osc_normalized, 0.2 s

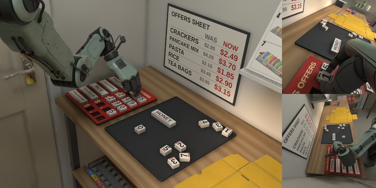R 511 417 56, 27 5 -96, 29 -96 3, 12, tips 19 34 149, 21 76 150, 8 53 86, -13 48 77. Camera 100 -685 775, 32 78 -53, 93 -36 2

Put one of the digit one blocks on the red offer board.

[-0.015, 0.158, -0.022, 0.000, 0.000, 0.000, 0.83, 0.000, 0.000, 0.000, 0.000, 0.000, 0.000, 0.000, 0.000, 0.000, 0.000, 0.000, 0.000]
